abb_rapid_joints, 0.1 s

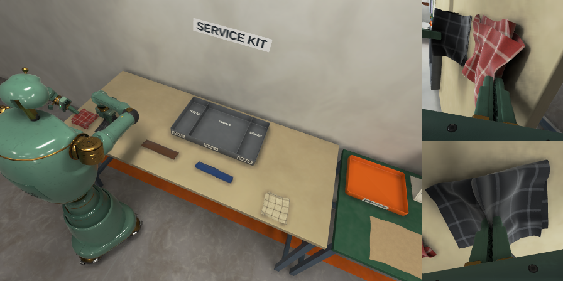R joints 82 3 -94 79 108 -101 -72, 453 41 69, 0 -1 -100, 1 -100 1, 3. L joints 35 47 -31 59 150 -107 19, 460 322 27, -1 -88 -48, 1 48 -88, 2. Torso joints 356. Base. Camera -358 -900 1287, 60 17 -78, 35 -93 7
T_ROB_R: MoveAbsJ [82.2,3.1,-93.6,79.1,108.1,-100.9,-72.0], vmax, fine, tool0;
T_ROB_R: g_MoveTo 3.0;
T_ROB_L: MoveAbsJ [35.1,46.7,-31.0,58.5,150.0,-106.7,19.3], vmax, fine, tool0;
T_ROB_L: g_MoveTo 2.2;
Set_torso [355.6];
Set_base [0.0,0.0,0.0];

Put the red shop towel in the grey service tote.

T_ROB_R: MoveAbsJ [82.2,3.0,-93.6,79.1,108.1,-100.9,-72.0], vmax, fine, tool0;
T_ROB_R: g_MoveTo 0.0;
T_ROB_L: MoveAbsJ [35.6,46.6,-31.1,57.3,150.5,-107.7,19.0], vmax, fine, tool0;
T_ROB_L: g_MoveTo 3.7;
Set_base [0.2,0.0,0.0];
